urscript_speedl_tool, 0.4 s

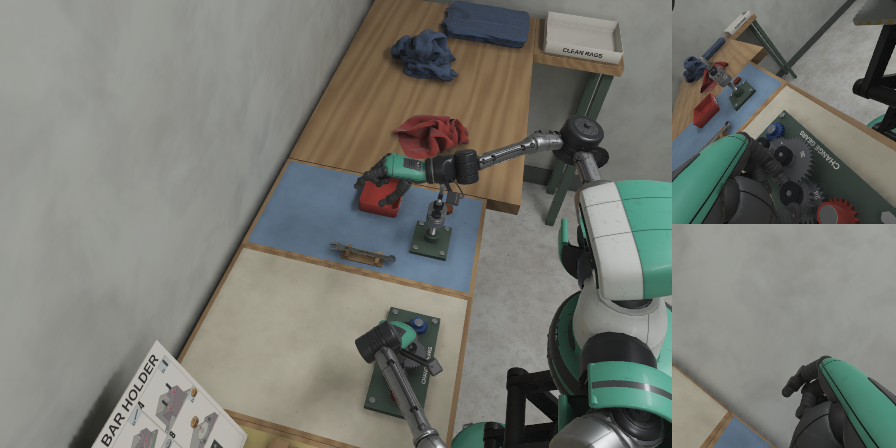R 117 911 1046, -61 79 7, -79 -61 8, 39, tips 15 9 124, 16 84 126, 6 43 74, -10 40 66, -22 40 60. L 171 1070 698, 0 100 0, -47 0 -88, 10, tips 15 -30 124, 15 -66 125, 6 -44 72, -10 -40 64, -21 -39 57. Base. Camera 1142, 3 70 72, 100 -4 0

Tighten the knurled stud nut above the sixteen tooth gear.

speedl(in_tool([0.000, 0.000, 0.000, 0.00, 0.00, 0.00]), a=5) # right
rq_move(150) # right
set_thumb([0.000, 0.000, 0.000]) # right
set_index([0.000, 0.000, 0.000]) # right
set_middle([0.000, 0.000, 0.000]) # right
set_ring([0.000, 0.000, 0.000]) # right
set_little([0.000, 0.000, 0.000]) # right
speedl(in_tool([0.000, -0.003, -0.002, -0.02, -0.02, 1.61]), a=5) # left
rq_move(255) # left
set_thumb([0.000, -0.005, -0.001]) # left
set_index([0.000, 0.008, -0.003]) # left
set_middle([0.000, 0.001, -0.011]) # left
set_ring([0.000, 0.000, -0.010]) # left
set_little([0.000, -0.001, -0.007]) # left
set_base([0.000, 0.000, 0.000])
